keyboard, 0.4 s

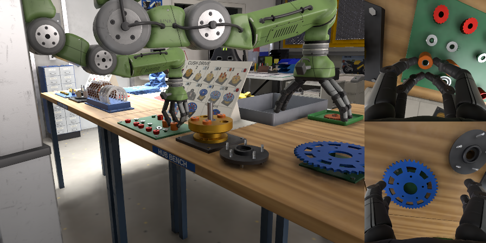R 333 181 757, 0 100 -1, -72 1 69, 126, tips 18 -85 140, 18 85 140, -18 85 140, -18 -85 140. L -32 298 1159, 0 100 0, -80 0 60, 28, tips 19 22 146, 18 -22 146, -18 -7 147, -18 7 147. Base. Camera 1183, -1 25 97, 100 3 0

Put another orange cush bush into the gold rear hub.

L> x17 thumb 0 -4 -2 index 0 8 -3 middle 0 9 -4 ring 0 -9 -4
